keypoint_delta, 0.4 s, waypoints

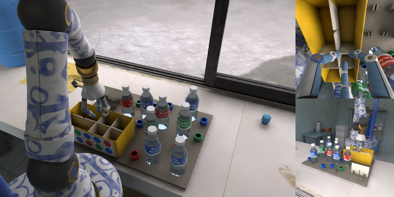R -218 626 686, 3 100 -5, 85 0 53, 27, tips 0 -21 147, 18 10 146, -19 11 147. Base. Camera 748, -2 63 78, 100 3 0

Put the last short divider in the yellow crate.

R507468530489502510507501493t500500500i501501500m499500500 B500500500
